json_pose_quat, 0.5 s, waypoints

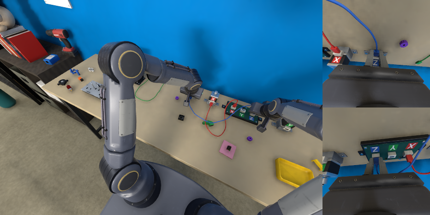R 607 -234 925, 57 0 -82, 1 100 1, 15. L 568 106 922, 45 -1 -89, 0 100 0, 15. Base. Camera 41 34 1459, 55 28 -79, 46 -89 0
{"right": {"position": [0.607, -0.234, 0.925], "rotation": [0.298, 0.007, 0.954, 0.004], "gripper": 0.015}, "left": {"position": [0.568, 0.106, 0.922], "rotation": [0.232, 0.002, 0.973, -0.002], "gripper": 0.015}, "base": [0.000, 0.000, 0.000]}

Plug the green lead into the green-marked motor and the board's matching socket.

{"right": {"position": [0.607, -0.235, 0.926], "rotation": [0.299, 0.007, 0.954, 0.004], "gripper": 0.030}, "left": {"position": [0.567, 0.106, 0.922], "rotation": [0.231, 0.002, 0.973, -0.002], "gripper": 0.030}}
